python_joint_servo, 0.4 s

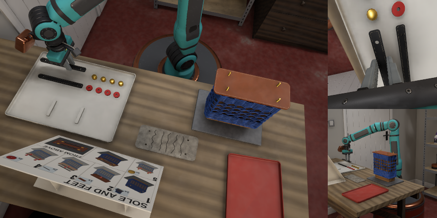R joints 62 -3 115 0 67 39, 317 -481 63, 0 0 -100, 98 -18 0, 19. Base. Camera 823 -96 826, -41 2 -91, -6 100 5
arm.servo_j([1.081, -0.045, 2.008, 0.001, 1.176, 0.674])
arm.gripper.move(0.019)
base.move(0.000, 0.000, 0.000)

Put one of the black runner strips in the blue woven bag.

arm.servo_j([1.012, -0.152, 1.931, 0.001, 1.362, 0.743])
arm.gripper.move(0.000)
